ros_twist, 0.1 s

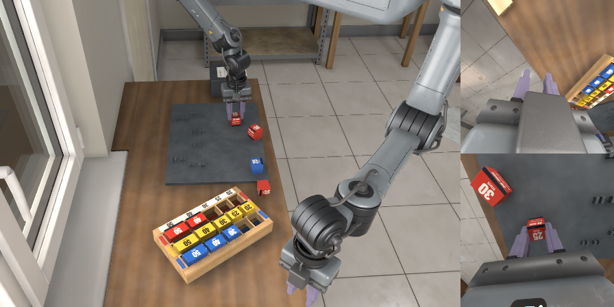R -71 -369 51, 0 0 -100, 76 -65 0, 32. L 460 214 204, 0 0 -100, 0 -100 0, 30. Base. Camera 895 374 946, -59 -46 -66, -63 78 1

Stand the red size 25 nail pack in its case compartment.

right_twist: {linear: {x: -0.001, y: 0.001, z: 0.030}, angular: {x: 0.00, y: 0.00, z: 0.00}}
right_gripper: {position: 0.030}
left_twist: {linear: {x: 0.000, y: 0.000, z: 0.000}, angular: {x: 0.00, y: 0.00, z: 0.00}}
left_gripper: {position: 0.030}
cmd_vel: {linear: {x: 0.000, y: 0.000}, angular: {z: 0.00}}
